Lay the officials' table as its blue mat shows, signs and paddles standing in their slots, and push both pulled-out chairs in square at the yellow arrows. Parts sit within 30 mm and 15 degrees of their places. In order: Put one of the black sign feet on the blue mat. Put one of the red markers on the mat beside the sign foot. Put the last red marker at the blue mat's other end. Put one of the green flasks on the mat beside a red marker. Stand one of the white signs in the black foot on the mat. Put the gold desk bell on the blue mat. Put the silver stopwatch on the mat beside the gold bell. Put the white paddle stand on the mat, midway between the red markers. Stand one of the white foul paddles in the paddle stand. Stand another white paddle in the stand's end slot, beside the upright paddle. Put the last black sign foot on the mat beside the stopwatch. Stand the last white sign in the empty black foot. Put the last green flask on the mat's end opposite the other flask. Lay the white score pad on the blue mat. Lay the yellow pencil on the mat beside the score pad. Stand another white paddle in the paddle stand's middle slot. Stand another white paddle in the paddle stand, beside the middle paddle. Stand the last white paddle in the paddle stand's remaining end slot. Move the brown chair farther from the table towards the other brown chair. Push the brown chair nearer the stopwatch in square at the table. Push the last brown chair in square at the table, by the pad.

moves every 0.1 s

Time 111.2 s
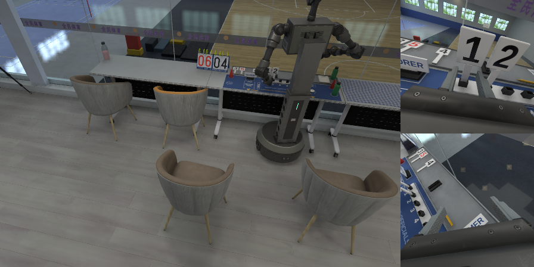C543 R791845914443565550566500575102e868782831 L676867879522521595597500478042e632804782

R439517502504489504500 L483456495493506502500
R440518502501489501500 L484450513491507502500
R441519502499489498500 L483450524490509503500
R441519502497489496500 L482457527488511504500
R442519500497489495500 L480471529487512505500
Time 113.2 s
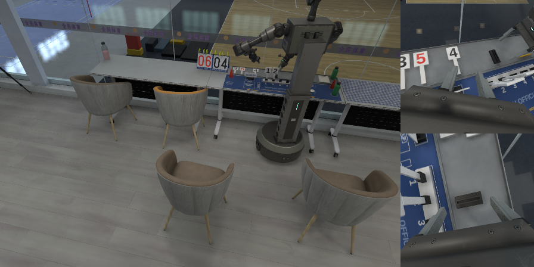C543 R715871915460591508522501598102e797802876 L649842907545571554577500437042e582769823

R497508501501500499500
R495518501
R494529501
R495533502500501500500
R496529502
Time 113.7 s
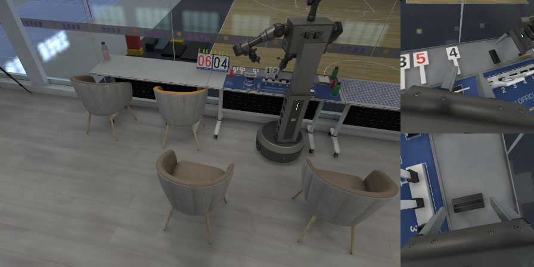C543 R713881916461592509522500598102e792802876 L649842907545571554577500437042e582769823

R499521501501501500464
R500511500501500500500
R501506499
hold
hold
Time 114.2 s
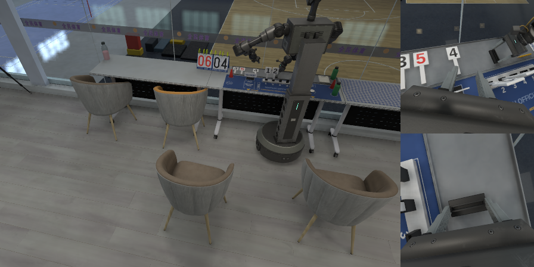C543 R712887916461591510522499598079e790802875 L649842907545571554577500437042e582769823

hold
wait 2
R501499500
R501490500
R500480500
R499474500
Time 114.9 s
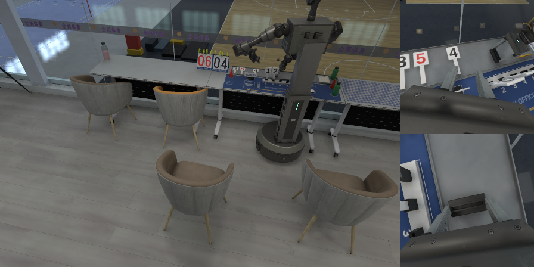C543 R713883916461592510522499597079e792802875 L649843907545571554577500437042e582769823

R499476500
R500484500
R500492500
hold
hold
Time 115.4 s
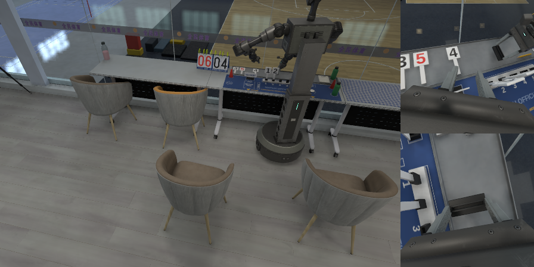C543 R712876916461592510522499598079e793802876 L649842907545571554577500437042e582769823

hold
R504499497500504501500
R509499494499509502500
R515500490499515503500
R519499488500519504500
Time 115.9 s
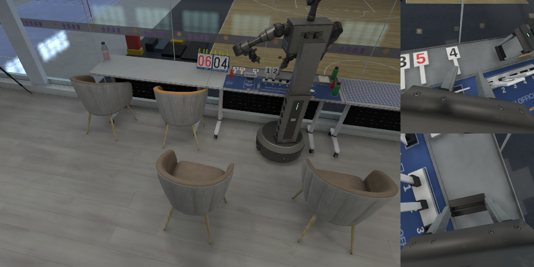C543 R716876913460591514536501593079e798805871 L649843907545571554577500437042e582769823

R523500486500521504500
R526499485500521504500e532511469
R529500484499521503500
R532500483499521503500
R535501482499520502500
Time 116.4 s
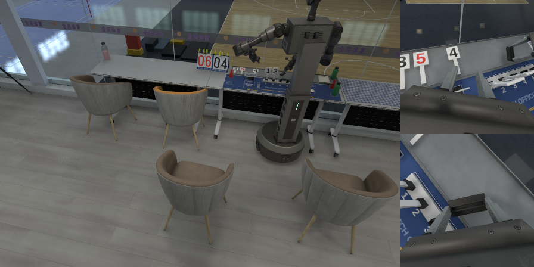C543 R730876906463589527566505575079e813810855 L649843907545571554577500437042e582769823

R537500481499520501500
R538500480499521501500
R540500478499521501500
R543501477499521500500
R544500476499521499500
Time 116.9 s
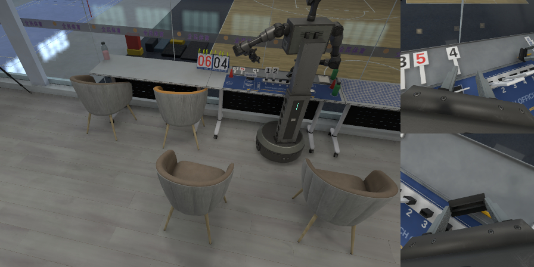C543 R750876895473589537588507547079e828810838 L649842907545571554577500437042e582769823

R547500474499521499500
R547500472499521499500e530488473
R550501471499521498500e529487475
R550502470499521498500e524487475
R551503469499521497500e521487472
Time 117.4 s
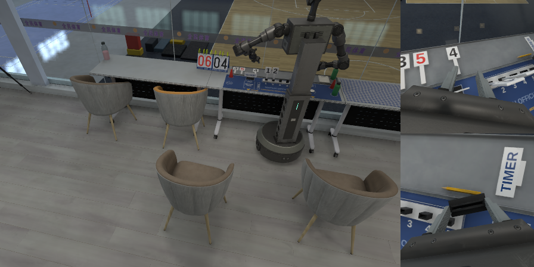C543 R773876881489590541599506514079e842804824 L649842907545571554577500437042e582769823

R551504468499521497500e518487472
R553506466499521497500e516488471
R551509465499520497500e514488472
R543515471499516497500e509491478
R532521479499512497500e503495485
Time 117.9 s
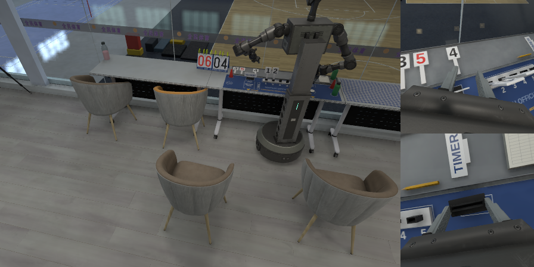C543 R796881866506591540598501482079e850798811 L649842906545571554577500437042e582769823

R517522489e498500493
R506518496500503499523e496502498
R500511500
R499505500500500500500
hold
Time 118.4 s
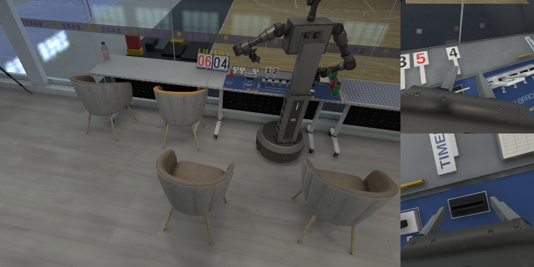C543 R799887864509591540598500478102e849799809 L649842907545571554577500437042e582769823

hold
R501500500
hold
hold
hold
R501488500500499502500
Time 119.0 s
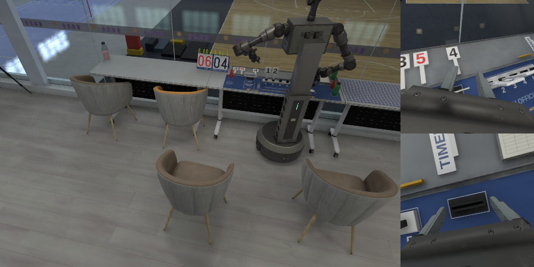C543 R799887864509591540598500478102e849798809 L649842907545571554577500437042e582769823

R503476500500497504500
R507466500500495508500
R509464501499492513466
R510470506497491516500
R509480511493492516500e543454542
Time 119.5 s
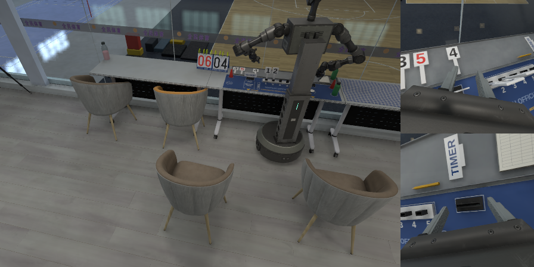C543 R803872865488592538598518488083e866783813 L649842906545571554577500437042e582769823

R506490522487495513500e528467558
R503496531482498508500e511483565
R501501538480501502500e492502566
R497504539480502496500e476516565
R490507539483503490500
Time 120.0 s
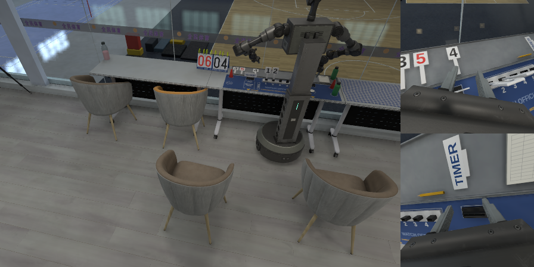C543 R803871881482598512597520483068e870778841 L649842907544571554577500437042e582769823

R484509537487503486500
R483508530491503486500
R486506523493502488500
R492504513
R496502506498500496500
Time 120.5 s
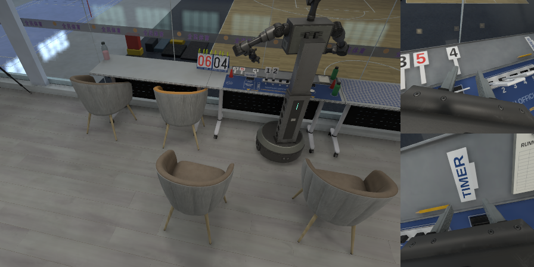C543 R797874892499600501598502479068e850788863 L649843907545571554577500437042e582769823

hold
hold
hold
hold
R500509500
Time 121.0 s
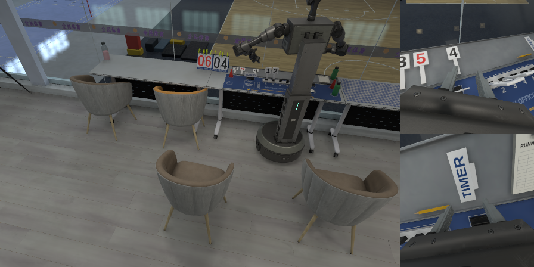C543 R797875892500600500598500479068e849789864 L649842907545571554577500437042e582769823

R501519499500501500500
R501531499
R501536500
R500533500
R500525500
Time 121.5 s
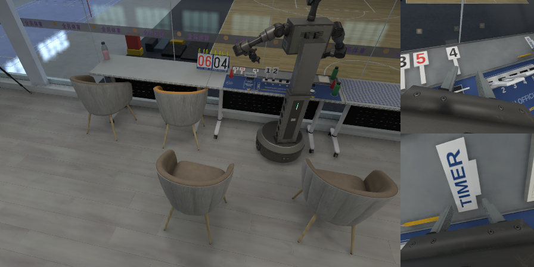C543 R797889892500600500598500478068e845793861 L649842907545571554577500437042e582769823

R500513500
R500505499
hold
hold
R500501500500500500468
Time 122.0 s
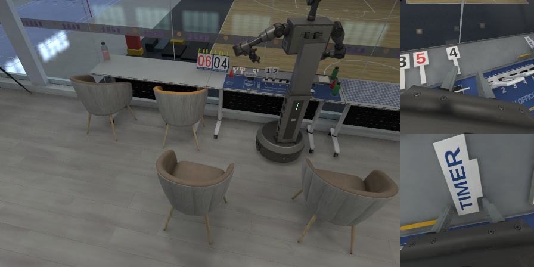C543 R797891892500600500598500478068e845794860 L649842907545571554577500437042e582769823

hold
hold
hold
hold
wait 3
R501499500
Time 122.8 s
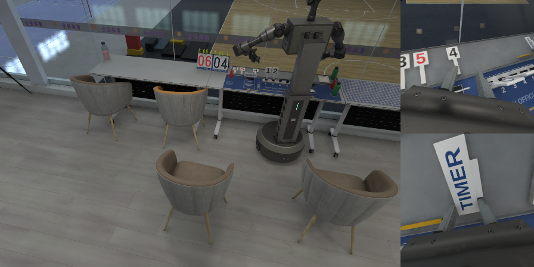C543 R797891892500600500598500478049e845794860 L649842907545571554577500437042e582769823

R501490500
R500479500
R500473501e508490507
R500475500
R500484500
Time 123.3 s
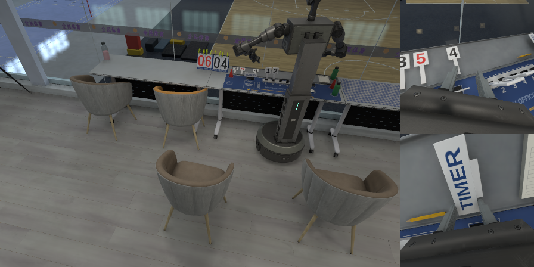C543 R797883892500600500598500478049e848791862 L649842907545571554577500437042e582769823

R499492500
R500498500
hold
hold
R490496499498500504500 L511500499498499498500
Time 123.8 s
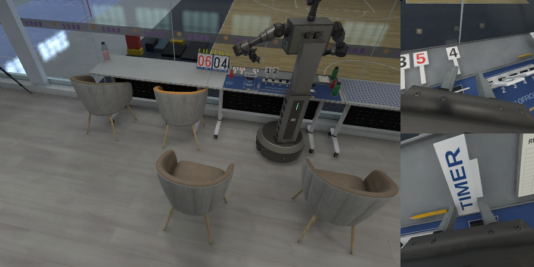C543 R797881892500600500598500478049e848790863 L649842907545571554577500437042e582769823

R478491499496500508500 L524501499496498494490
R464484499495499513500 L541502499493496490500
R455480499495499516500 L550502499491495488500
R448477500497499519500 L556499498491494487500e522528515
R444475501499500520500 L558497497491495487500
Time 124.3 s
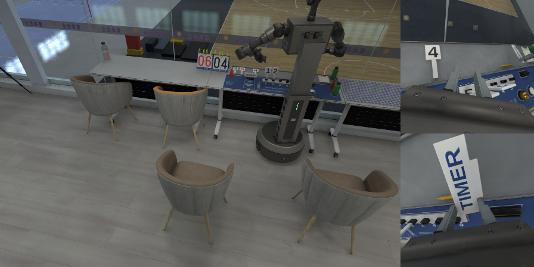C543 R777872892475597493595523478049e845792865 L671843906553569549580478444032e589780827

R444474501503500519500 L557494497491496488500
R443474501506500519500 L557492497490497488500
R443474501508501519500 L556490497490497488500
R444474503509502518500 L556488497491497488500
R447474503510503517500e491513485 L556485496492497489500
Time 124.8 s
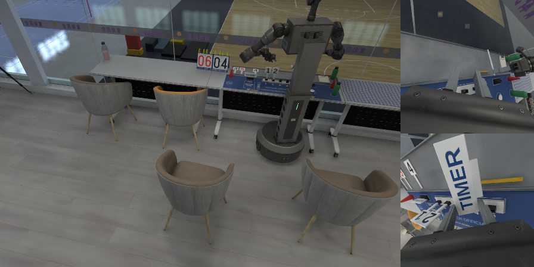C543 R749859893447585504583552482049e841797860 L699838904564564542576454454032e603792835

R448474503511504516500 L553484496492498490500
R451475503513505516500 L544485497493498492500
R454477503513507514500 L532489497495499494500
R459479504514508512500 L517494498
R463480504514509511500 L508497499499500498500
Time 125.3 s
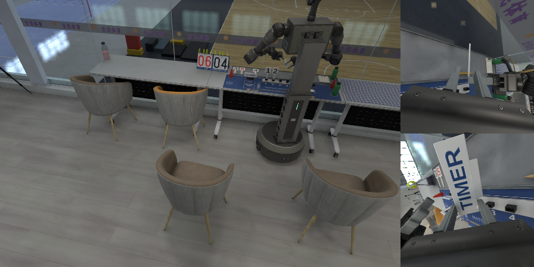C543 R727848895431567526567573488049e833805849 L715833903570561538572443460032e614799841

R472485503512509509500
R481490502509507506500
R490495502505504503500
R495497501503502502500
hold
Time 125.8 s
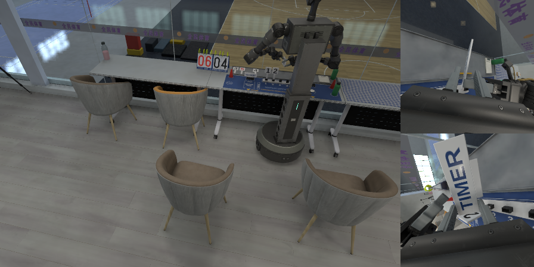C543 R720844896428558539560580491049e827810838 L716833903570561538571442461032e614800842

hold
hold
L505504502
L510508505
L515512507
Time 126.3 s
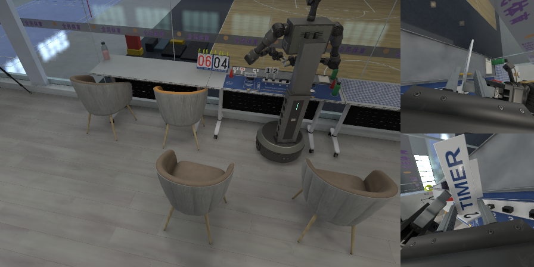C543 R719844896428558539560580491049e827811837 L718835904570561538571442461032e616801842

L516513508
L515513508
L511510507500499500468
L507507504
L504503501
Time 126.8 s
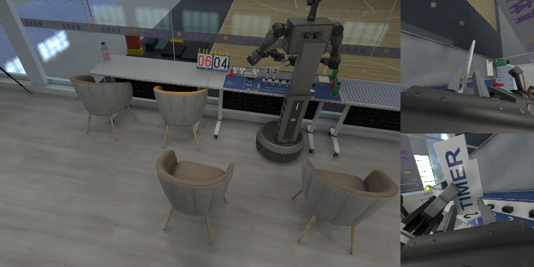C543 R720844896428558539560580491049e827811837 L723840907570561538572442461026e623804843

hold
L500500500
hold
hold
R500500500500500500523
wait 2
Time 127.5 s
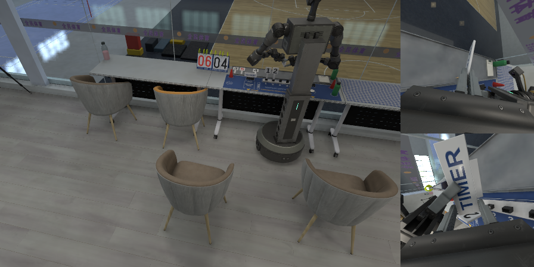C543 R720844896428558539560580491049e827811837 L724840907570561538572442461004e624804843

hold
hold
hold
R505496497
R514489492
R528484492502499498500
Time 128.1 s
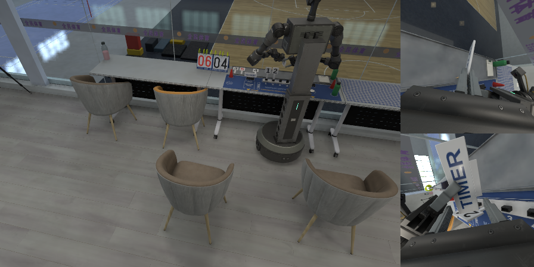C543 R722842895428558539560580491072e829810837 L724840907570561538572442461004e624804843

R541484496506496494500
R550489504510494491500e546475507
R552495512513492489500e545473508
R550500516514491488500
R549500517514490487500
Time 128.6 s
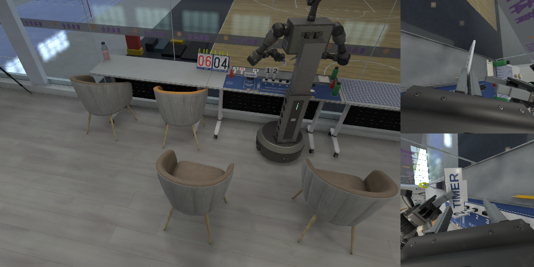C543 R744837897433561542571570510072e849799838 L724840907570561538572442461004e624804843

R548501515514490487500
R548500514513490487500
R548501514513490487500
R547501514513490486500
R546501514513490487500
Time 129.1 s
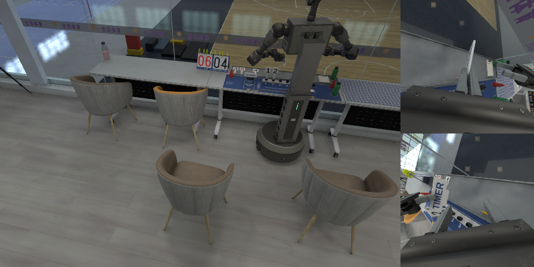C543 R768838904440566545580547537072e864785839 L724840907570561538572442461004e624804843

R545500513513490487500
R544501512512489487500
R543502512512489486500
R542505512511489486500
R541507511511488486500
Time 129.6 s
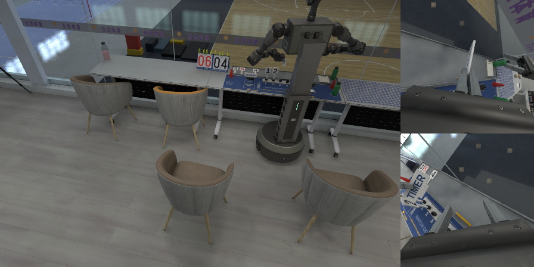C543 R789839910447569549579519559072e874772838 L724840907570561538572442461004e624804843

R536508509510489488500
R528507507508492490500
R518505505505495494500
R510502503503497496500
hold
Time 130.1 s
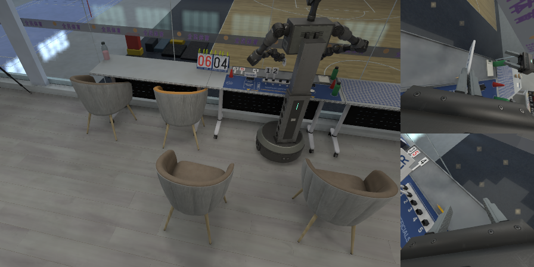C543 R802842913450571550572500570072e877767837 L724840907570561538572442461004e624804843

hold
R500501500
hold
R500500500
hold
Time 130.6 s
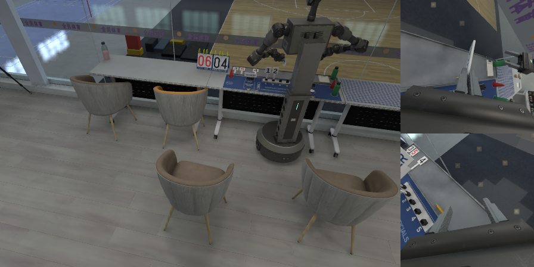C543 R802842913451571551571500570072e877767837 L724840907570561538572442461004e624804843

B500500496
B499500489
B498500480
R501500499 L501500500 B496500472
B496500464
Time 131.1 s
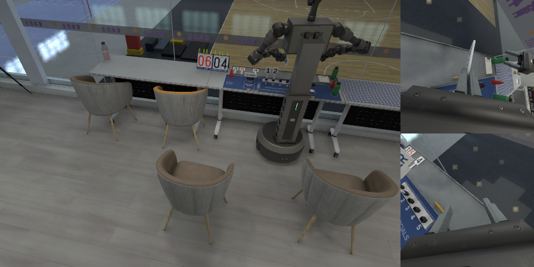C543 R809842908454571553576500565072e879767829 L730840907572561534569442457004e626804848

L501499499500501500500 B495500457
B494500450
R500500500 L500500500 B493500443
B493500438
B492500432
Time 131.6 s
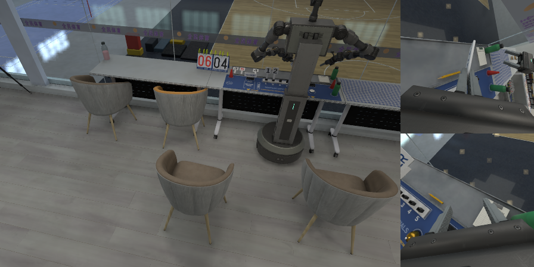C543 R826842889464571561586500551072e880767797 L748840902577561520560442445004e636804864

R501500499 B491501427
L501499499 B491501423
B491501420
B491501417
B490501415
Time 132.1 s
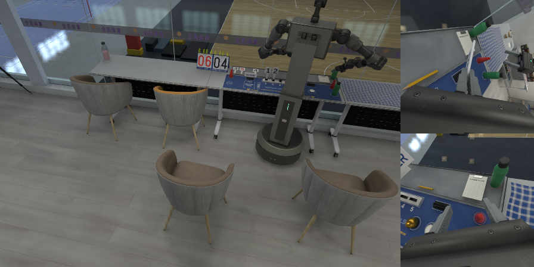C543 R847842850485571569598500522072e872767750 L778840886579561495540442429004e657804883

B490501414
R499499499 B490501414
B490501413
B490501415
B490501418
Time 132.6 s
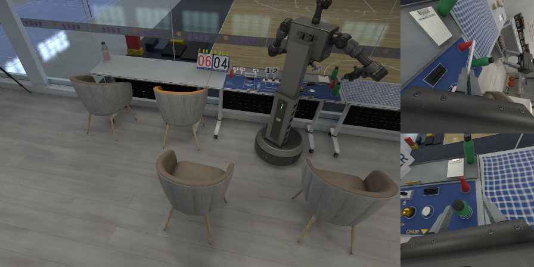C543 R855842810505571570600500494072e848767704 L799840865575561473519442421004e684804897

B491501421
B491501425
R500500501 B492501428
L500500501 B492501433
B493501439
